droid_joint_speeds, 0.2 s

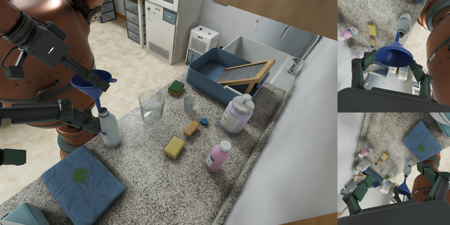R joints 120 69 -105 84 -35 77 -118, 552 -132 1317, -1 46 -89, -54 -75 -39, 138. L joints 141 35 -93 118 135 -94 9, 362 37 1250, 8 50 -86, -99 -1 -10, 109. Torso joints 462. Camera 775 -133 1585, -37 52 -77, 76 65 7

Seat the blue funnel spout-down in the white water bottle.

[-0.01, 0.01, 0.00, -0.01, 0.00, 0.00, -0.01, 0.00, -0.09, -0.25, -0.04, -0.28, 0.14, -0.28, -0.16, 0.28, 0.000]
